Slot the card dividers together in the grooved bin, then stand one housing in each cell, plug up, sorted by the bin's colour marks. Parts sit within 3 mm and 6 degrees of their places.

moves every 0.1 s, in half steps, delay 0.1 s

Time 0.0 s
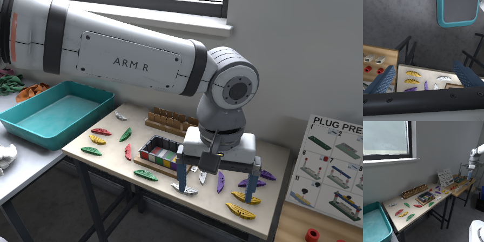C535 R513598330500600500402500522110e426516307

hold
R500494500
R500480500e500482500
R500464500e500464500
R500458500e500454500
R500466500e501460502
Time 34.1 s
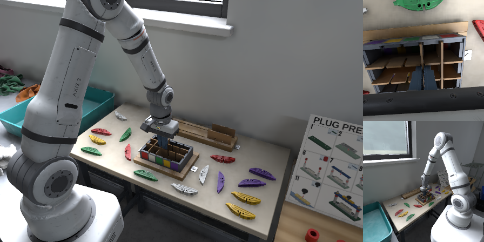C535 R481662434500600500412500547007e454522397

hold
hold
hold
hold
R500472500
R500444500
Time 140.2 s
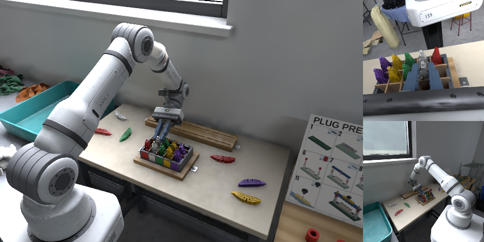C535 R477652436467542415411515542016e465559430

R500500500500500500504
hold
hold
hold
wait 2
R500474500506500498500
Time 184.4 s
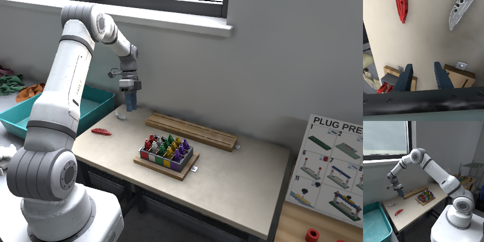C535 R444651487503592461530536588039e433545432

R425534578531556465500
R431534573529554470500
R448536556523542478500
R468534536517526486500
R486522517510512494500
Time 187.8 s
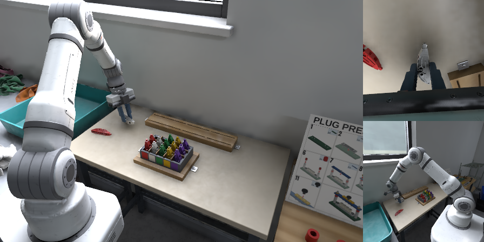C535 R440665486517597482573500568022e426543430

R525526468
R510526487
R500518497
hold
R500500500
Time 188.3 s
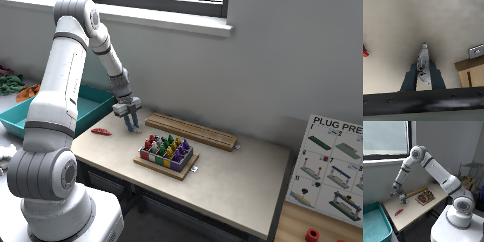C535 R447671479517597482573500568022e430542430

hold
hold
hold
R500498500500500500513
hold
hold
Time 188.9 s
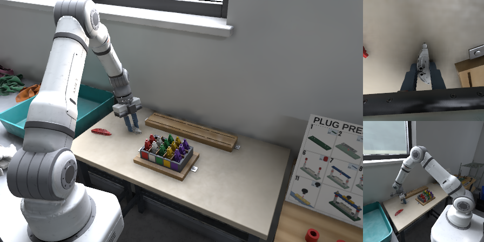C535 R447671479517597482573500568022e430542430

hold
hold
hold
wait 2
R497482503
R491464508499502498500
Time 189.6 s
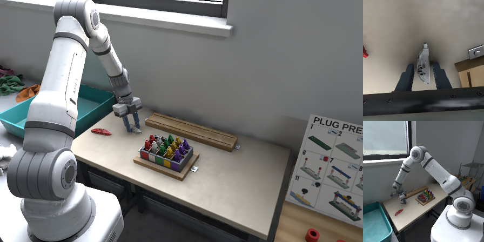C535 R447671479517597482573500568035e430542430

R481458524489512494500
R473466539478522487495
R471478549472526482500
R474484543473524481500
R482496526481518484500
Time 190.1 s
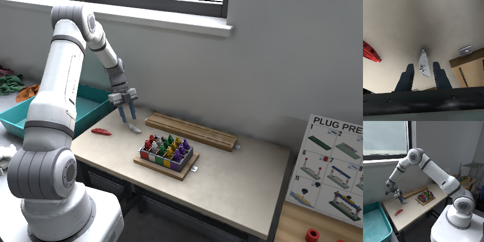C535 R442663485521593471580501560035e425547434

R491508511489510491500
R498510501496504495500
R500504500499502498500
R500500500
hold
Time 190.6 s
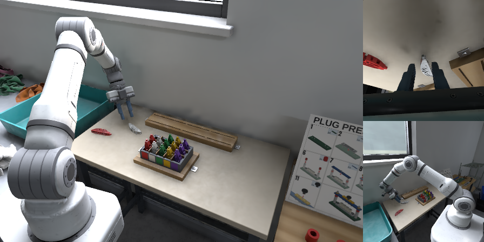C535 R439663489526587457586500551030e423556440

R502502499
R508516491500502500500
R513532484500506500500
R513538481
R510532484
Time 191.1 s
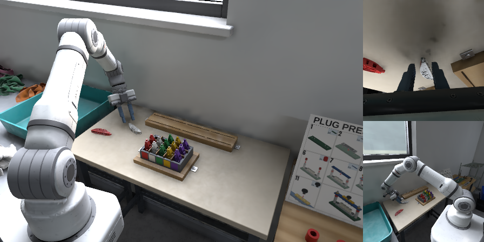C535 R441667487524586456588500548030e424557440

R505518490
hold
hold
R500500500500502500484
hold
hold
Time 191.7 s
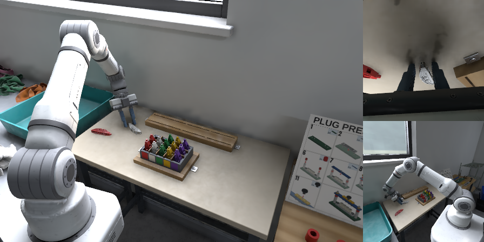C535 R442671486524587456588500548030e425559441

hold
hold
hold
R500498500500500500496
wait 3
R506478492497492505504
R513458484490484513500
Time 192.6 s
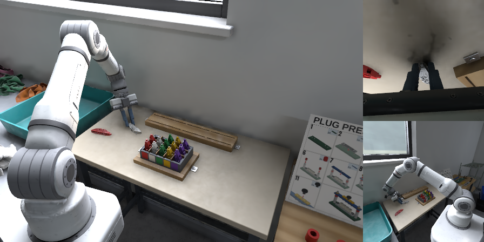C535 R442671486524587456588500547017e425559441

R522448470485472526500
R530452461480462535500
R536456456478456542500
R539456453480454547500
R540458452479454550500
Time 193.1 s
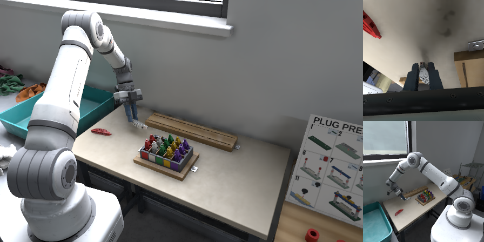C535 R448659478516585450569527567016e431551436

R540458452482452550500
R539460453483452551500
R538458452485454553500
R539458453486456554500
R539458453489456554500
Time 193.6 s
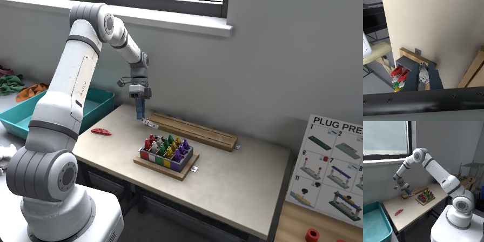C535 R457650468503581441523557579016e440545430

R539456453490456556500
R539456450493458556500
R540458452494460558500
R539458453494460558500
R537458455496460559500
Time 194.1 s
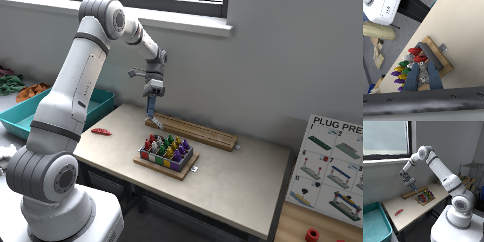C535 R469638454487572432458558569016e449541424

R537462455497462558500
R536474459497468555500
R531490463496474551500
R520514475490482538500
R510530487489490520500
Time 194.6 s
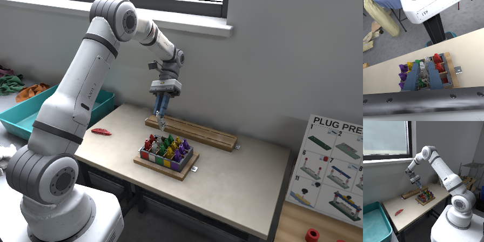C535 R478630444476560424417528548016e457541421

R502526496492496509500
hold
hold
hold
R501518502497500500500
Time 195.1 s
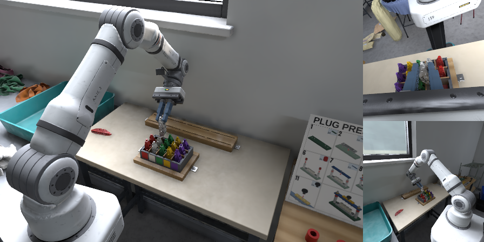C535 R480634442473553419412522543016e460547424

R503536503496500501500
R502550506494500502500
R501554504495500504500
R501554502497500503500
R501548502498500501500
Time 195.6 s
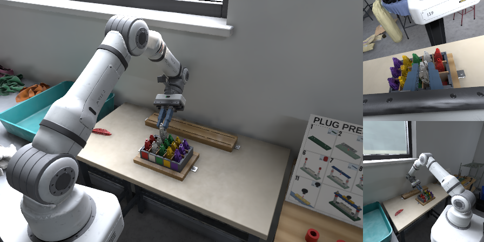C535 R480643443473549417412522542016e462554428

R500536500
R500524500
R500512500
hold
hold
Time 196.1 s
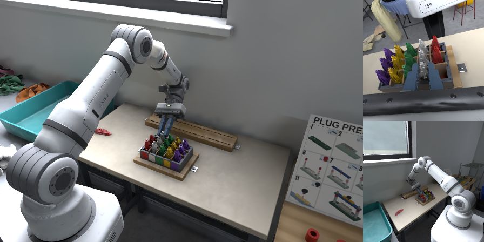C535 R480652443472548417412522542016e464560431

R499500498500500500510
R499500498500500500504
hold
R500498500
hold
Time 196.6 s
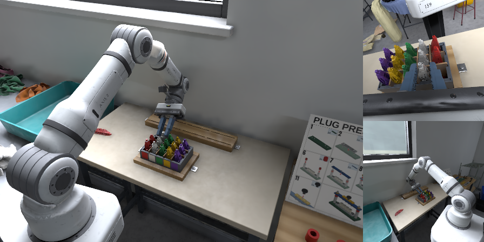C535 R480652443472549417412522542023e464560431

hold
hold
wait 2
R503472503506500498500
R502442509513500497500
R499406514526498496500
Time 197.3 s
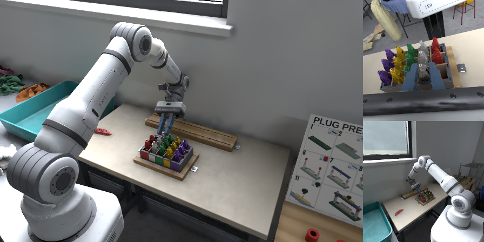C535 R481648444473551418412521543020e463558430

R493394519537496500500
R475410527547486512500
R455448531555476524510
R441494532554468532500
R437526531551464535500
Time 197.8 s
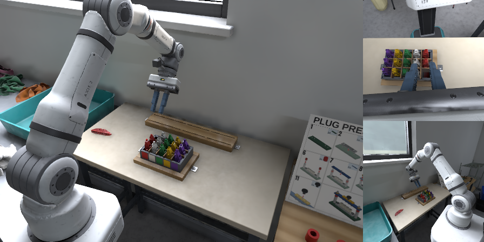C535 R474629450474576440407495535026e454536416

R435546529551460535500
R433548529553458531500
R431546527553456528500
R433544529555456527500
R435544529555456524500
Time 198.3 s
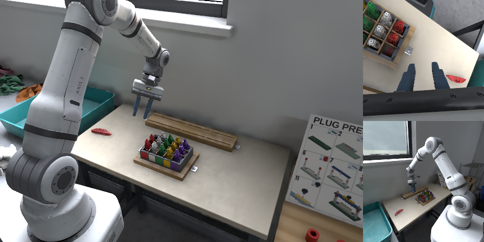C535 R457640457467588467408461489030e448528411

R435544529555454518500
R433542529557454514500
R433542529559454513500
R434542528558454509500
R434540528558454506500
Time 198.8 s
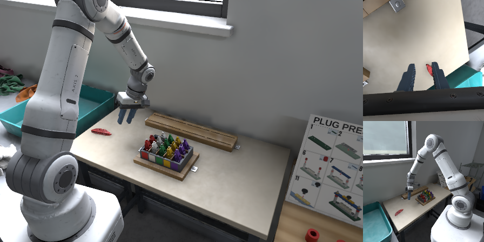C535 R441651463460591495428465441030e443526410

R437538528555458503500
R444536524548464501500
R458534518533474498500
R471530515521484497500
R484516509
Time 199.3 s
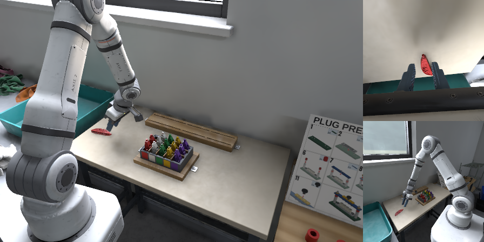C535 R426661469455588519454496411030e439528414

hold
hold
R500500500
R498504501
R491518502
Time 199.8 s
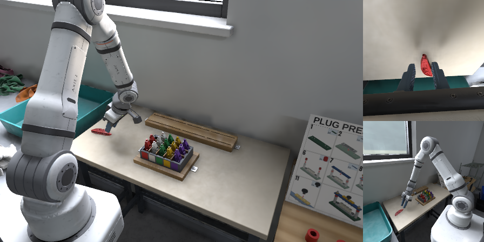C535 R424663470455587521457500410030e438529415

R483532504500500503500
R480538507
R485532507
R493518504
hold
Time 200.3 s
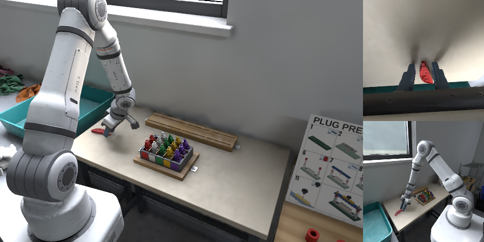C535 R420670472454586521457499410030e438534421

hold
R498498501500500500483
hold
hold
hold
hold
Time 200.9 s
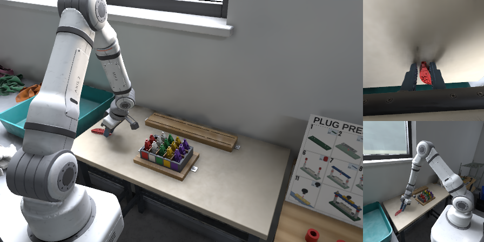C535 R420671472454586521457499410018e438535422

hold
R502500499500500500496
hold
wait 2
R505482496494504500504
R510466494487508500500
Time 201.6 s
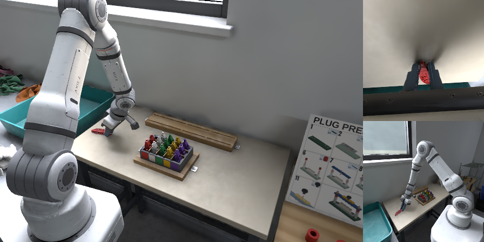C535 R420671472454586521457499410017e438535422

R521460487477514501500
R534464481467522502500
R546466476456530501500
R553466473449536499500
R556466470444538496500
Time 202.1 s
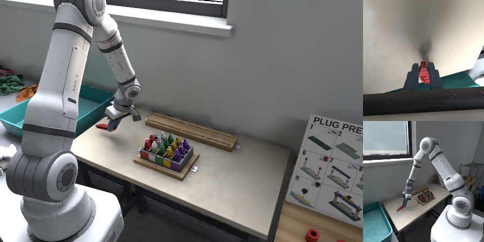C535 R427662468456589508443479420017e439530416

R558466469444540493500
R558466469444540490500
R556464470444540487500
R556464470444540485500
R556464470445540482500
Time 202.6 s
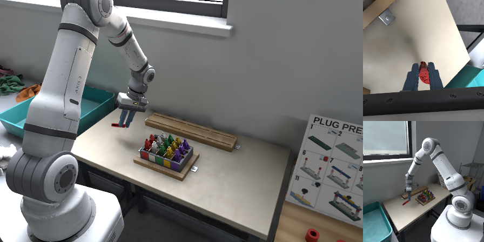C535 R440654461460590481421456457017e444530415

R556462470445538479500
R556462470445536476500
R556462470445534473500
R556462470448534471500
R557460472449532468500
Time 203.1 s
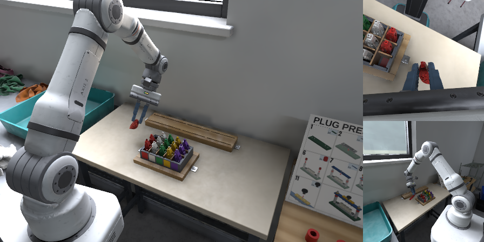C535 R457643453466579449406467512017e449535418

R556462470450530466500
R552466474451526468500
R546474476455522470500
R532490483465514478500
R518506490474506488500
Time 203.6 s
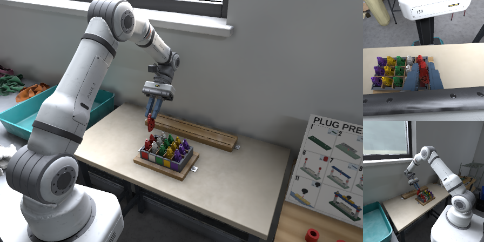C535 R471634447471561427409507542017e455542422

R506508495486502496500
R502504499
hold
hold
R500518503498500501500
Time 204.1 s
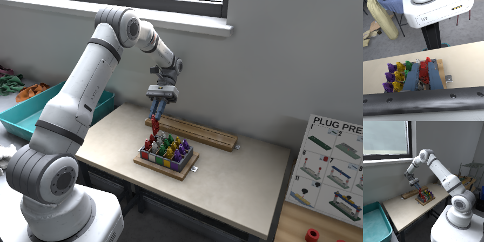C535 R473635445472554421411517543017e457546425

R501538504495500504500
R501552504493500504500
R503554503494500502500
R501552502497500503500
R501548502
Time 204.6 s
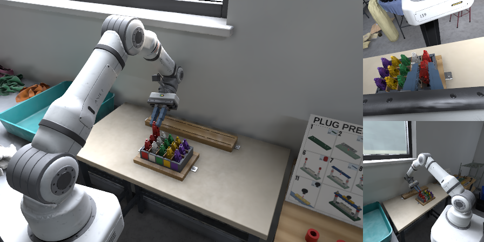C535 R473644446471550418411517542017e459554430

R500538500
R500524500
R499510498
hold
R500502500
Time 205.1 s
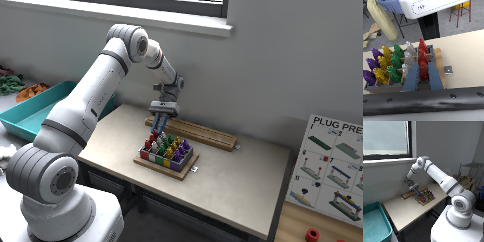C535 R474652446470549418411517542017e461560433

hold
R500502500500500500510
R500502500500500500504
hold
hold
hold
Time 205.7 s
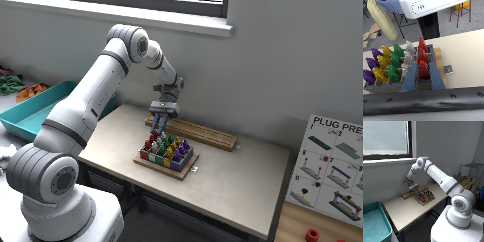C535 R474653447470549418411517542021e461560433

hold
hold
R501472504507500496500
R503440510515500493500
R506406516528500489500
R510392521539500485500
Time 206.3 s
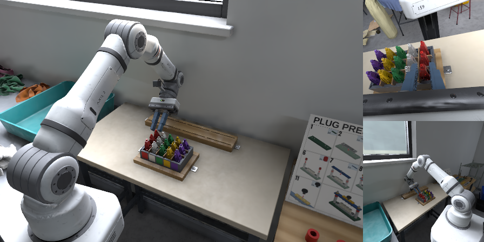C535 R474647448471554421411517543021e459554430

R512402524552500481500
R513430521558500479539
R510460515550500481500
R508478512535500486500
R504492507519500491500
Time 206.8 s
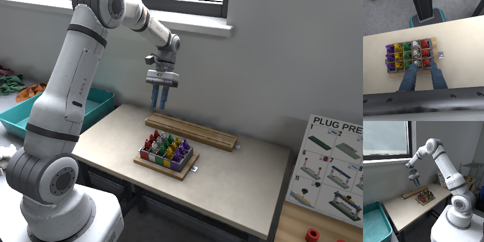C535 R477626453482586451413510549030e450529410

hold
hold
hold
hold
hold
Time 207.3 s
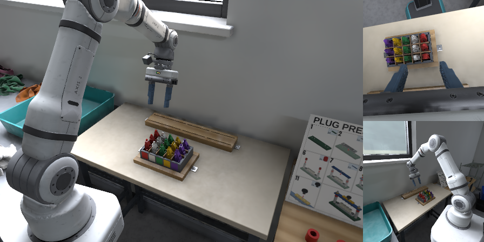C535 R477625454485590459414509550060e449525406

hold
hold
hold
hold
hold
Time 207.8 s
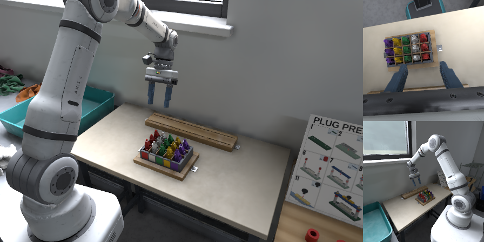C535 R477625454485590459414509550060e449525406

hold
hold
hold
hold
hold
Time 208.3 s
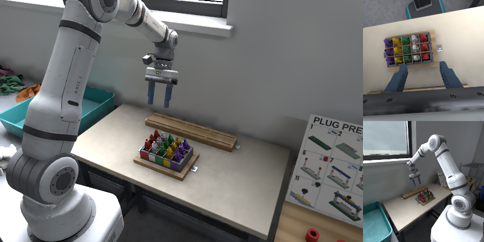C535 R477625454485590459414509550060e449525406

done
